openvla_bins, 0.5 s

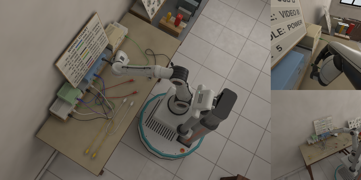R -165 -227 2097, -41 9 91, 52 -79 31, 0, tips 27 52 154, 26 78 157, 9 64 89, -14 61 80, -31 59 72. Base. Camera 1973, 6 -33 -94

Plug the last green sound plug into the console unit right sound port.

130 124 126 130 122 115 0 128 127 129 128 128 128 128 128 128 128 128 128 128 128 128 128 128 128
